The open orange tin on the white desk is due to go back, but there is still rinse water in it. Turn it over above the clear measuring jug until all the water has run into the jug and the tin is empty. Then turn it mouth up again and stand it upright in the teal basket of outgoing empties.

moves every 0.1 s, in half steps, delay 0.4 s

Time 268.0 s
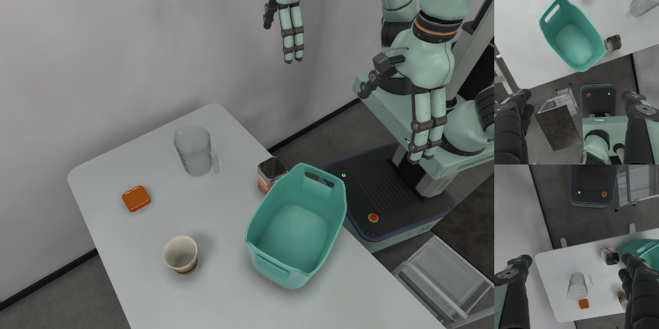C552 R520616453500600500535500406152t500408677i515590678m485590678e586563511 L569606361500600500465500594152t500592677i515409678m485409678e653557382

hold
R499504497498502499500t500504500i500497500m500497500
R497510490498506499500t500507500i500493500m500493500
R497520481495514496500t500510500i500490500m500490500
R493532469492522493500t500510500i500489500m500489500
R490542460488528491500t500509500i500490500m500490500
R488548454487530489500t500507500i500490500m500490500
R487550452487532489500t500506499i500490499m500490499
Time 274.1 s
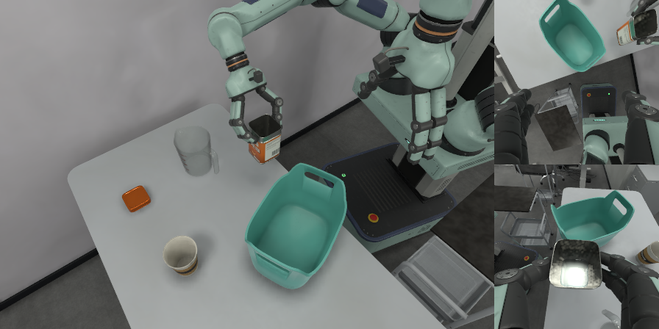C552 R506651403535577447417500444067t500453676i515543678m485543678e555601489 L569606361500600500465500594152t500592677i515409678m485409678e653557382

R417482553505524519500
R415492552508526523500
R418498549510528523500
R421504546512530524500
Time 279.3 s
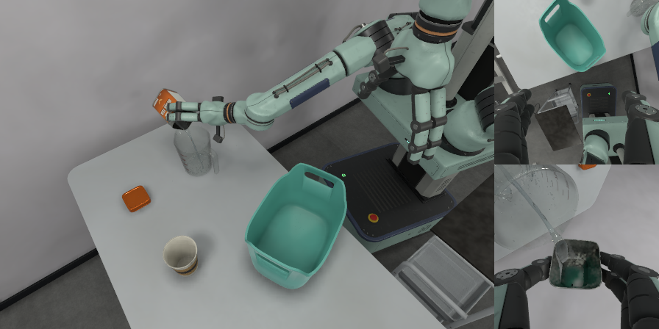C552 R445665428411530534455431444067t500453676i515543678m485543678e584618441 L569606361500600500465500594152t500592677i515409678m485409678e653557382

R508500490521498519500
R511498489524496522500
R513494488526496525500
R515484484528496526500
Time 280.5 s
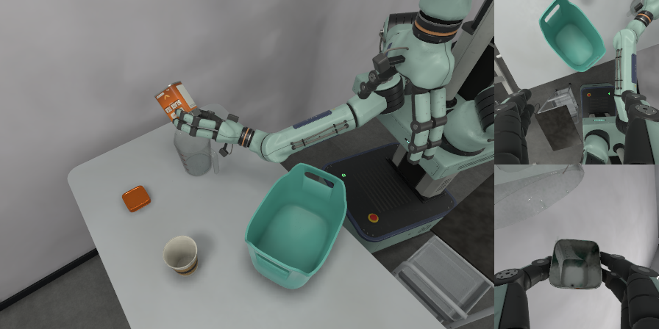C552 R453655420408471527488455411067t500453676i515543678m485543678e598650428 L569606361500600500465500594152t500592677i515409678m485409678e653557382

R506488496509498510500
R503492499504500506500
R500498500
hold
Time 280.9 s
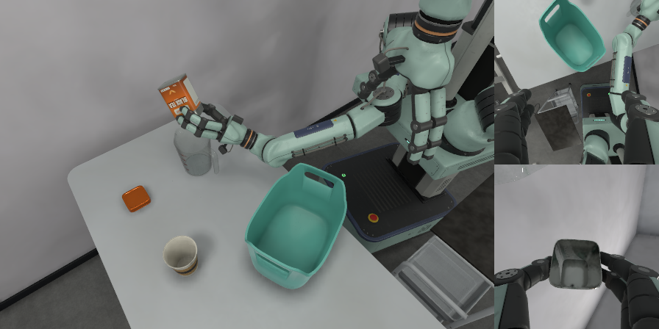C552 R456649417414453518497468405067t500453676i515543678m485543678e599659428 L569606361500600500465500594152t500592677i515409678m485409678e653557382

hold
hold
hold
hold
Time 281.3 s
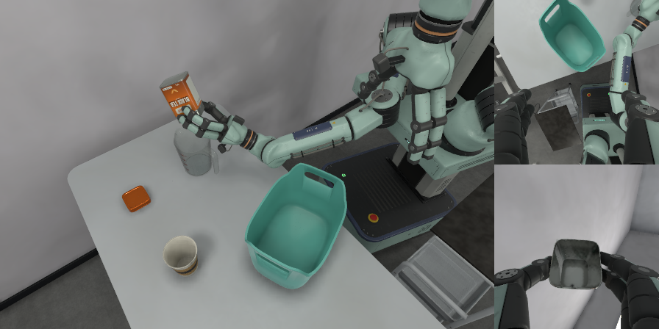C552 R456648417415451518498469405067t500453676i515543678m485543678e598659428 L569606361500600500465500594152t500592677i515409678m485409678e653557382

R500498500494498498500 L504500489
R501496498491496494500 L510500476
R503494497483494489500 L518498453
R506494496476492484500 L524498439
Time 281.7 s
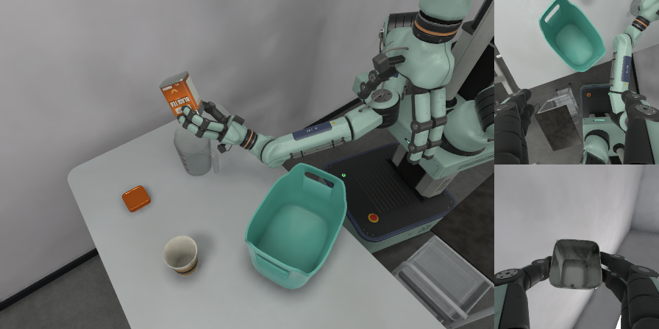C552 R456648417415451518498469405067t500453676i515543678m485543678e598660428 L569606361500600500465500594152t500592677i515409678m485409678e653557382

R509492493471488482500 L526500435
R510492491469486481500 L523500440
R513490488469486479500 L517498457
R517490483470486477500 L510498474
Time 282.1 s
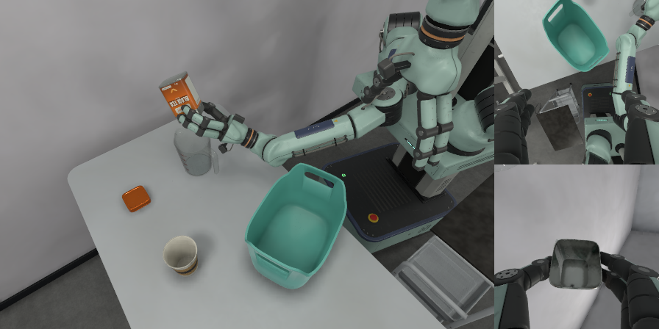C552 R456648416411457519499461408067t500453676i515543678m485543678e601653426 L571606354500600500465500594152t500592677i515409678m485409678e654558380

R525490475470484477500 L505500487
R531490471470484477500 L503500497
R535490465471484476500
R539490462474484475500
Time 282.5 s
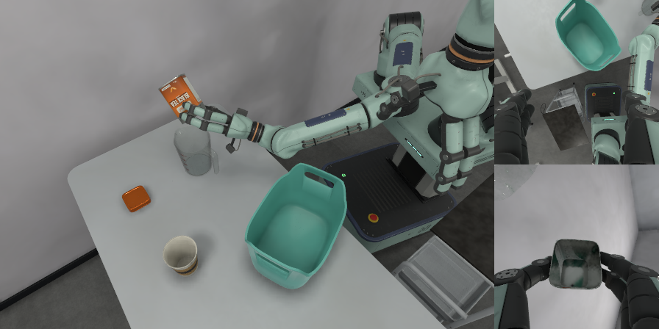C552 R459647414405475517501441419067t500453676i515543678m485543678e609639424 L576606343500600500465500594152t500592677i515409678m485409678e655558378

R542492459474484473500
R543494457474484473500
R544492455477484472500
R544494455478486470500
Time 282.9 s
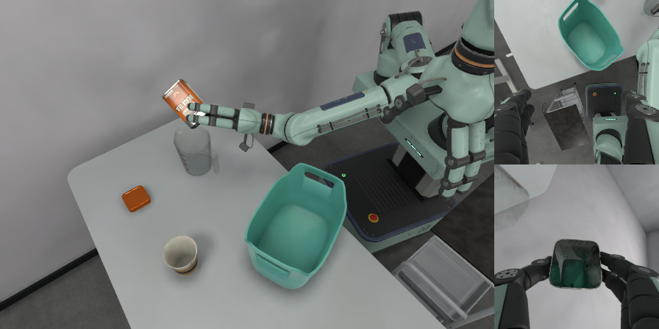C552 R465646407401494509498425433067t500453676i515543678m485543678e618624425 L576606342500600500465500594152t500592677i515409678m485409678e655558377

R542494454478486470500
R542494454478486468500
R542496454480486469500
R542494454481488467500
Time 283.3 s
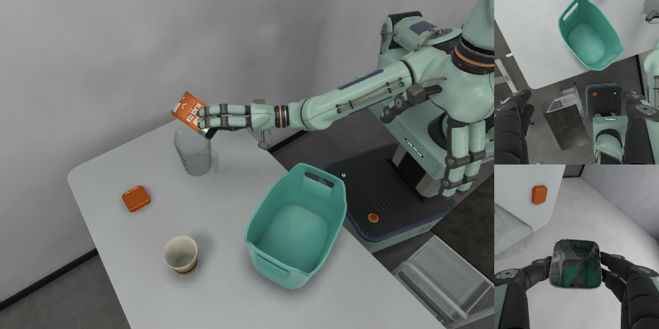C552 R474645397401515497489416447067t500453676i515543678m485543678e622605431 L576606342500600500465500594152t500592677i515409678m485409678e655558377

R542498454482488465500
R541494456482490465500
R541496456482490465500
R542496454482492463500
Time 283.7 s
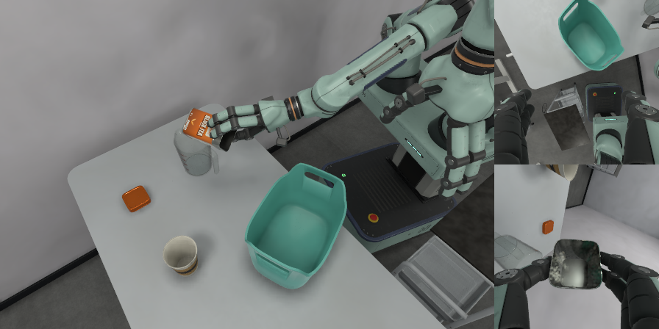C552 R484645387408535484474413459067t500453676i515543678m485543678e617587444 L576606343500600500465500594152t500592677i515409678m485409678e655558377

R540498453482492463500
R539498455482494463500
R539500455485494462500
R540500453485496462500
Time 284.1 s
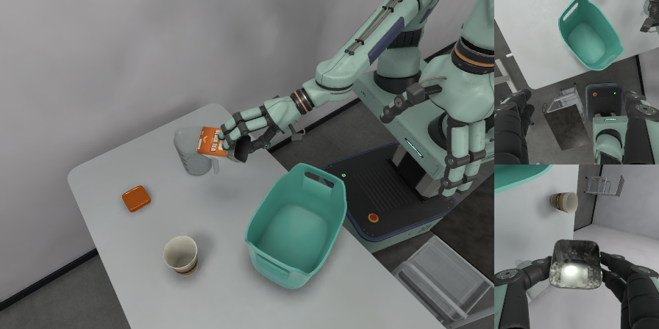C552 R493645377421554472455417468067t500453676i515543678m485543678e604577459 L576606342500600500465500594152t500592677i515409678m485409678e655558377

R539502455485498462500
R540504453485498462500
R540504453485500462500
R540504453485502462500
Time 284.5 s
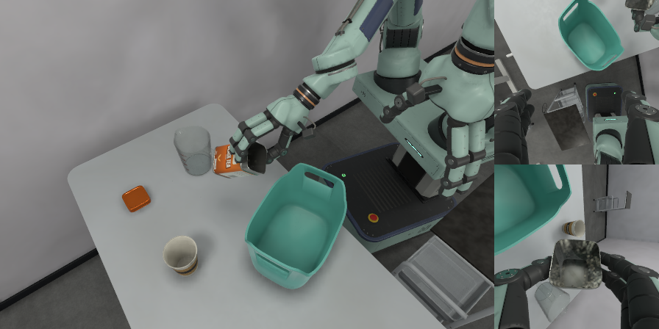C552 R502645367439569462435429475067t500453676i515543678m485543678e592578466 L576606342500600500465500594152t500592677i515409678m485409678e655558377

R540506453485504462500
R539508455485506462500
R539508455485506462500
R539510455484508464500
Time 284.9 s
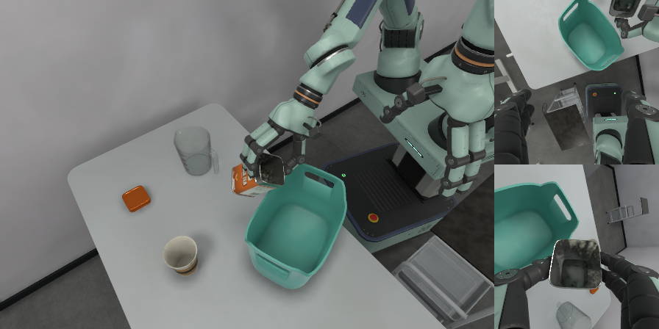C552 R511645357460579454417447482067t500453676i515543678m485543678e584584465 L576606343500600500465500594152t500592677i515409678m485409678e655558378

R540512453484508464500
R538516457483510466500t500525495m500479495
R529520464486508471500
R523522475488508476500
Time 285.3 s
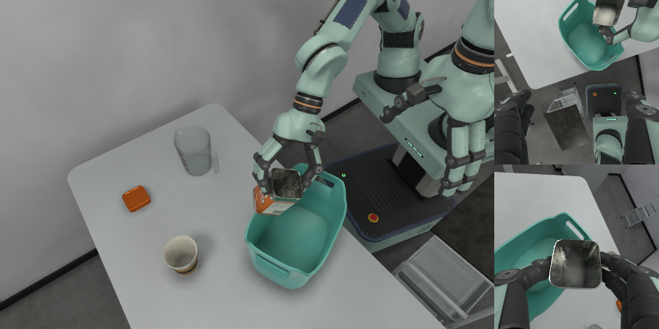C552 R521647346482582445404473491067t500453676i515543678m485543678e580593460 L576606342500600500465500594152t500592677i515409678m485409678e655558378

R512522485490506483500
R507516494492504488500
hold
hold
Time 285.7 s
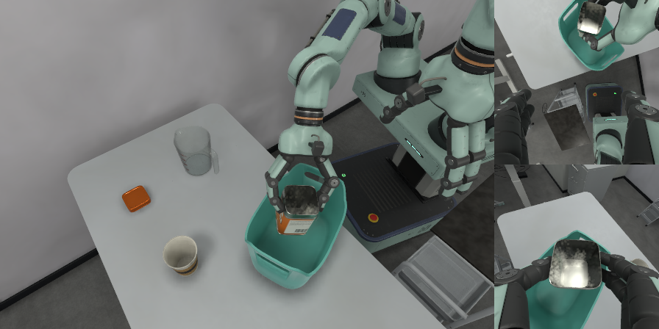C552 R528651338495579439400493498067t500453677i515543678m485543678e577600457 L576606342500600500465500594152t500592677i515409678m485409678e655558377

hold
hold
R499510502
R500524500
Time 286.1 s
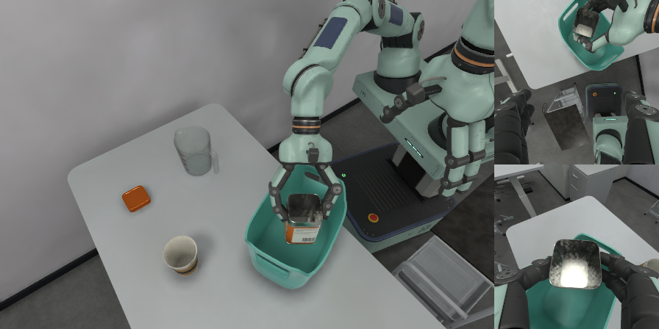C552 R529654337499577436400500501067t500453677i515543678m485543678e575600458 L576606342500600500465500594152t500592677i515409678m485409678e655558377

R500548500
R500568500
R499586502
R499596502
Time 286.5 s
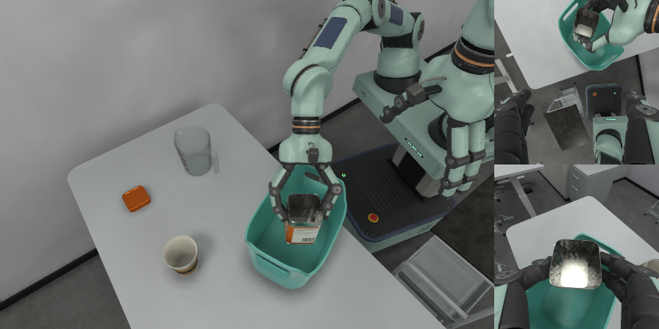C552 R529655337499577436400500501067t500453677i515543678m485543678e574601459 L576606342500600500465500594152t500592677i515409678m485409678e655558377

R499596502
R500590500
R502574501
R502558501
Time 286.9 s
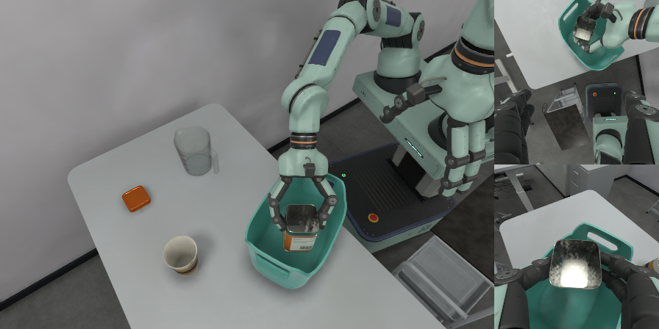C552 R529670337499577436400500501067t500453677i515543678m485543678e571605459 L576606342500600500465500594152t500592677i515409678m485409678e655558377

R502540501
R499530502
R499522502
R499516502
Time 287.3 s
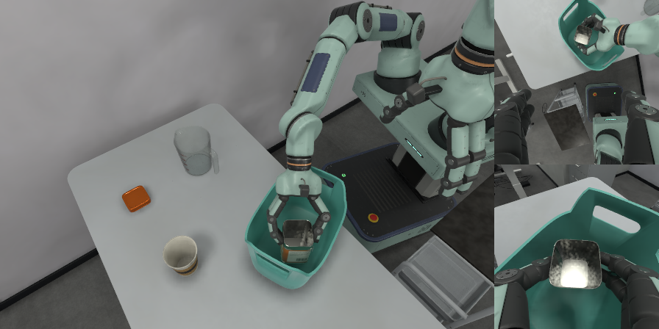C552 R529688337499577436400500501067t500453677i515543678m485543678e568611458 L576606342500600500465500594152t500592677i515409678m485409678e655558377

R500506500
hold
hold
R500500500t500519497i500484497m500484497
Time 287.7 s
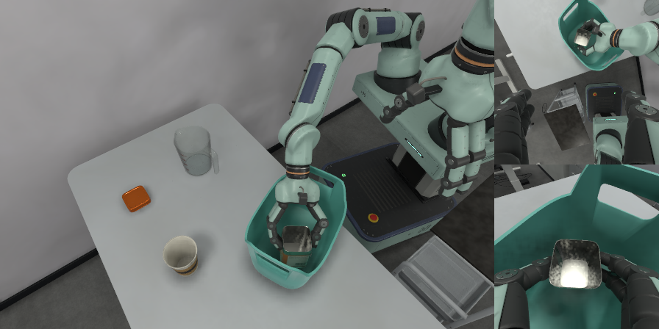C552 R529695337499577436400500501067t500453677i515543678m485543678e567614457 L576606342500600500465500594152t500592677i515409678m485409678e655558377

Rt500506499i500495499m500495499
Rt500499500i500501500m500501500
hold
Ri500501500m500501500
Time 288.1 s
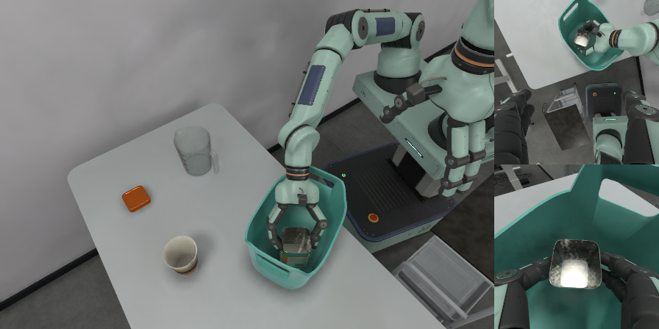C552 R529695337499577436400500501067t500453677i515543678m485543678e567614457 L576606342500600500465500594152t500592677i515409678m485409678e655558377

Rt500499500i500501500
Rt500498500i500503500m500503500
Rt500493500i500508500m500508500
Rt500492500i500508500m500509500
